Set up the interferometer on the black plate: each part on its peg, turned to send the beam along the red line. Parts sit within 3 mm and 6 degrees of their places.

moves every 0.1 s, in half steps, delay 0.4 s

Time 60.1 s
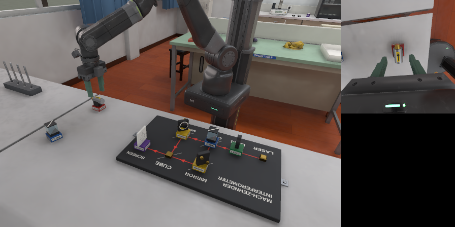C532 R423602451500600500545500589056e497491468

R503554500
R503556500
R503550500
R503532500
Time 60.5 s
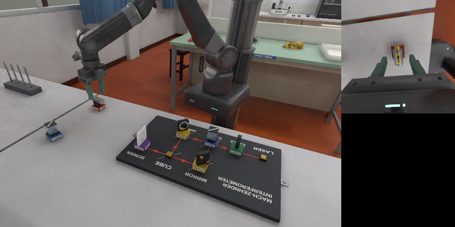C532 R423608451500600500545500589056e495493467

R501516502
hold
hold
R502498499500500500478
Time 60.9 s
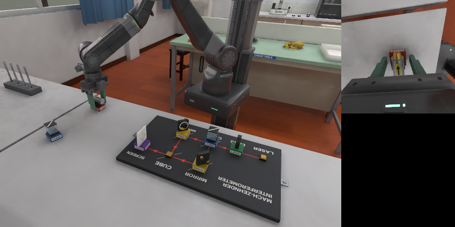C532 R423619451500600500545500589056e491498465

hold
R503498500
hold
hold
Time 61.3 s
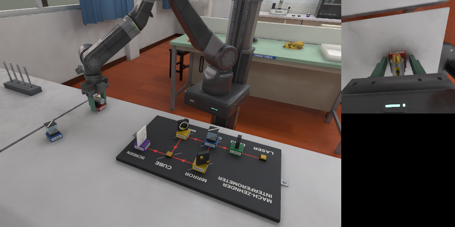C532 R423620451500600500545500589056e490499465

hold
hold
hold
R504482499
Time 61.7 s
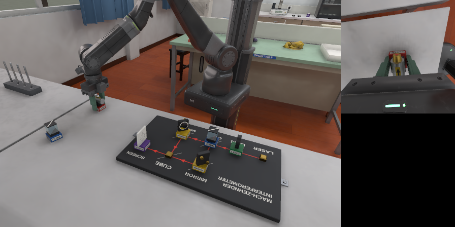C532 R423620451500600500545500589040e490499465

R507462496500500503500
R522436489
R543420480500500500500
R564424470
R580440462
R589456457
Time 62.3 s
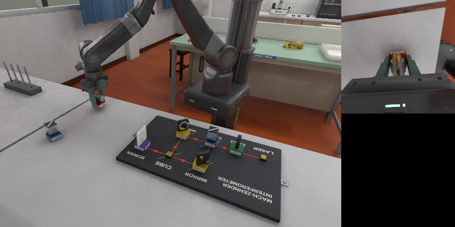C532 R425612449499600500545501589040e495494466

R594466453
R595476452
R598484452
R598488452
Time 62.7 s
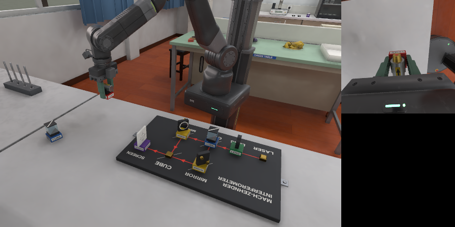C532 R442599441499600500545500589040e511483466

R598492452500498500500
R595496452
R597498453
R598498452
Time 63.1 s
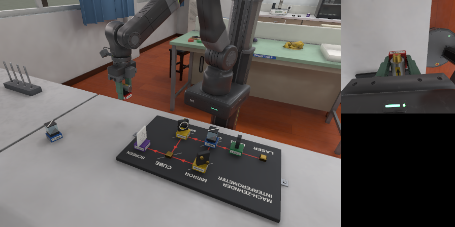C532 R463595431499600500545500589040e525476465

R598498452499498498500
R595498452
R595498452
R598498452
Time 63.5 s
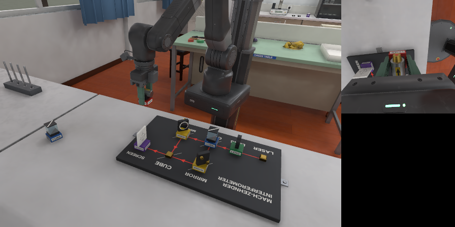C532 R484595420499600500544500590040e536473463

R598498452
R595498452
R595498452
R597498451499498498500
